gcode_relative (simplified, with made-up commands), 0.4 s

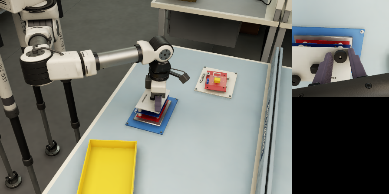R 737 50 83, 0 0 -100, 52 -86 0, 30. Base. Camera 1214 -689 837, -45 63 -63, 81 59 1

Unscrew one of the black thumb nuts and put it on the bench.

G91 G1 X-0.2 Y0.1 Z-0.3 A0.0 B0.0 C-46.7 S30.2
